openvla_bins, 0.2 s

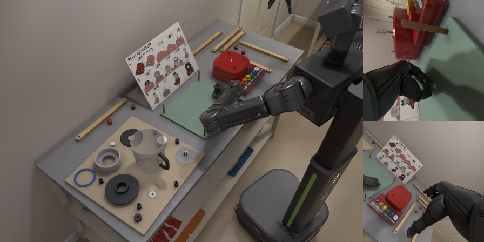R 455 -519 1491, 1 67 74, -85 -39 37, 81, tips 13 -10 103, 18 89 104, 3 90 105, -11 90 102, -24 88 86. L 180 -138 1713, -61 44 66, -19 73 -66, 18, tips 12 -24 105, 19 -53 105, 5 -55 105, -9 -36 47, -18 -35 43. Base. Camera 2051, -1 -67 -74

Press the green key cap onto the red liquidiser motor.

128 128 128 128 128 128 255 128 128 128 128 128 128 128 128 128 128 128 128 128 128 128 128 128 128 128 128 128 68 128 130 127 128 126 128 128 126 127 128 128 128 128 128 128 128 128 128
